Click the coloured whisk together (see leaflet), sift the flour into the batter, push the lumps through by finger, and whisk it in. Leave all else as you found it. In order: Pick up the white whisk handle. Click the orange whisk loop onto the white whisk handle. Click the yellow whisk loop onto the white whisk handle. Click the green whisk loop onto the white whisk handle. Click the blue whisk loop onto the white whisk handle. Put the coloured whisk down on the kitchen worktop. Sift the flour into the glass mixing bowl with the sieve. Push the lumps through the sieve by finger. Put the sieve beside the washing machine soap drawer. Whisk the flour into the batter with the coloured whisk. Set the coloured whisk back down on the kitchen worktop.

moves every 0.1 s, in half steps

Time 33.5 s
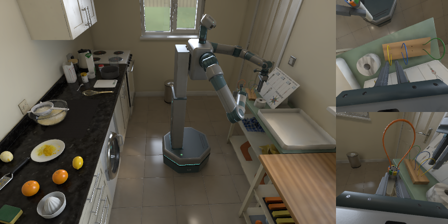C535 R678732661526543587596501471024e622699527 L729728667500600499517500599022e678651735

hold
hold
L498498502500500500478
hold
hold
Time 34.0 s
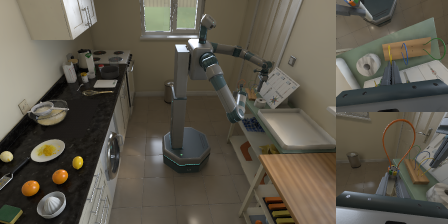C535 R678732661526543587596501471024e622699527 L729728667500600500517500599002e678651735

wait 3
L498490500
L498478502
L496460502500498500500
L492444502500494500500
L482428502500484500500
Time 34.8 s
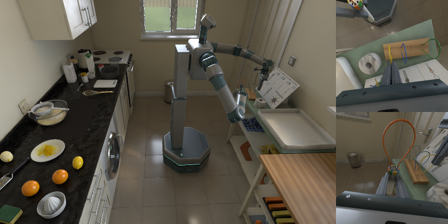C535 R678732661526543587596501471024e622699527 L728723667500600500515500599002e678648736

L472416503500472500500
L458408503500456500500
L448402501500444502500
L442400501500438502500
L440398501500436502500
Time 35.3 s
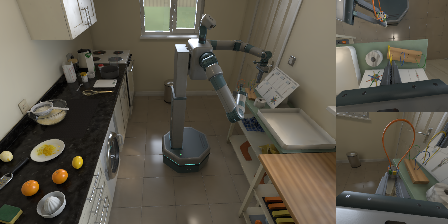C535 R678732661526543587596501471024e622699527 L720703666501600500482500598002e678637741

L438398501500436502500
L438398499500434502500
L438398501500434502500
L438396501500434502500
L438398501500436502500e490432510
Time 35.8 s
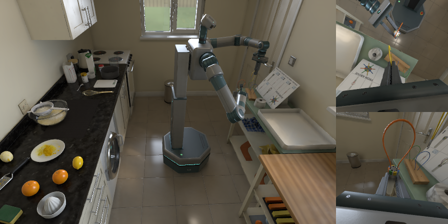C535 R678732661526543587596501471024e622699527 L707681666501600500437501578002e677624745

L436402501500436502500
L432416501500434502500
L426434502500434502500
L416462502500434502500
L410488500500436502500
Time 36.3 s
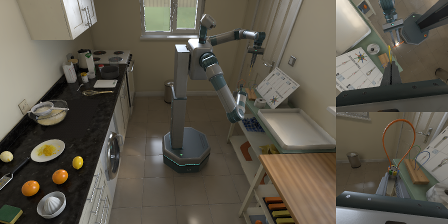C535 R678732661526543587596501471024e622699527 L692664666501600500407500537002e674611747

L414508500500444502500
L426518502500454502500
L448518501500468502500
L470516501500482502500
L486510500
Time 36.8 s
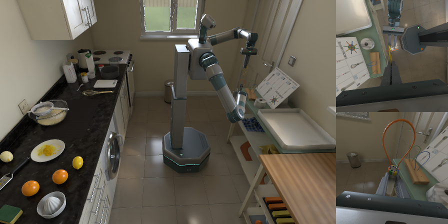C535 R678732661526543587596501471024e622699527 L678667665500600501400500506002e673610749

hold
hold
hold
L498504504
L498512504
L498530504
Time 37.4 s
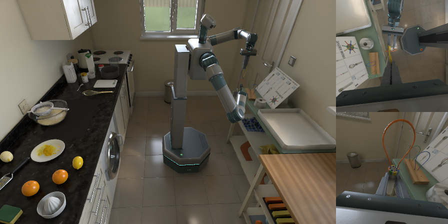C535 R678732661526543587596501471024e622699527 L677669665499600501400499505002e674611749

L498550504
L496570504
L496580502498498498500
L496584502
L498580502e504546504
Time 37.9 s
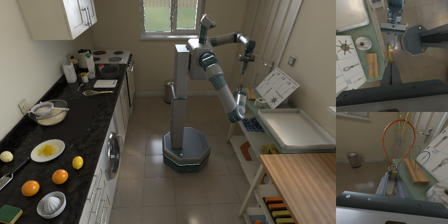C535 R678732661526543587596501471024e622699527 L677682665500600500400500505002e675620750

L496570502e504542500
L498556502
L496540502
L498526504
L498514504
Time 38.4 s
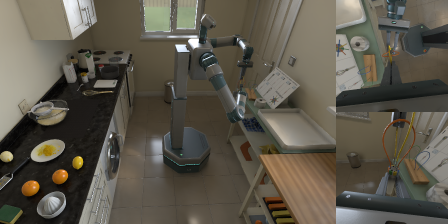C535 R678732661526543587596501471024e622699527 L677696665500600500400500504002e676628750

L498504502
hold
hold
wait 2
L498500504
L496504504
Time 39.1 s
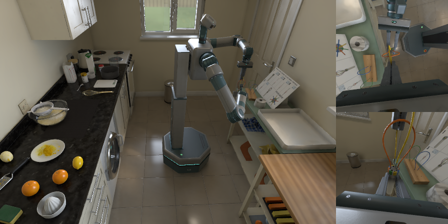C535 R678732661526543587596501471024e622699527 L677697666500600500400500504002e676628750

L496508504
L496510504
L498510502
L498510502
L498510502
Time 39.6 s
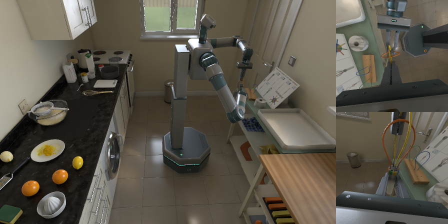C535 R678732661526543587596501471024e622699527 L677699666500600500400500504002e676630751

L496510502
L496508502
hold
L498500502
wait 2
L498504502
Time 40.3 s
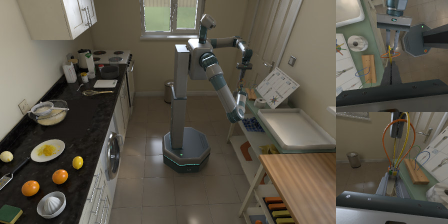C535 R678732661526543587596501471024e622699527 L677701666500600500400500504002e676631751

L498510502
L496516502
L496518502
L496522504
L496526504
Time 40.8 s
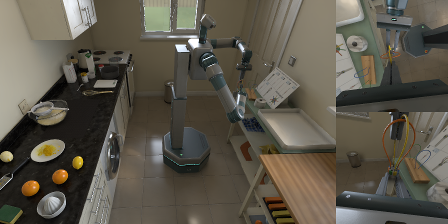C535 R678733660526544586596501471024e622699527 L677704666500600499400500504002e676633751

L496526504
L496526502
L496520502
L496514502
R498478506504500498500 L496502502
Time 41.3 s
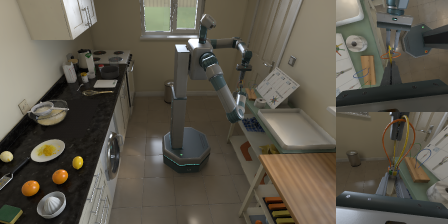C535 R678734660526545586596500470024e622700527 L677704666500600499400500504002e676634751

L496490502
L494484502
L496482500
L496486500
hold
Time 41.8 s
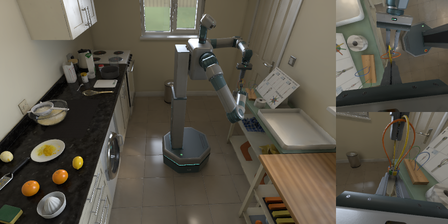C535 R678731661527543586596500471024e622699527 L677702666500600501400500504002e676631750

hold
hold
L498496500498500500510
hold
L498500502
L498498504
